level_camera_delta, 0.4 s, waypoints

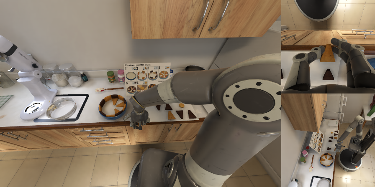R -6 662 313, 1 100 3, -100 1 0, 22, tips 0 -22 175, 30 17 176, 0 22 178, -30 115 165. Base. Head 11 47. Camera 694, 0 73 68, 100 0 0

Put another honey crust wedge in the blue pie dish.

R500473500500500500485t500507498i500497499m500491498r500487509 B500500500 E500500
